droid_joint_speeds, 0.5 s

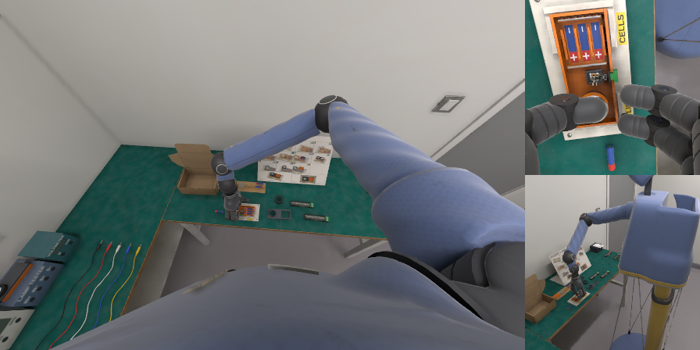R joints 74 8 -113 103 -70 -18 24, 513 97 53, -6 -2 -100, -94 34 5, 11, tips 0 -18 158, 15 16 160, -15 16 160. Torso joints 889. Base. Head -5 55. Camera 129 -11 934, 57 -5 -82, -9 -100 0

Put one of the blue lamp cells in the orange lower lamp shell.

[-0.01, -0.28, 0.00, -0.31, 0.07, 0.01, -0.29, 0.92, 0.000, 0.000, 0.000, 0.000, 0.000, 0.000, 0.000, 0.000, 0.000, 0.001, 0.000, 0.000, 0.000, 0.00, 0.00]
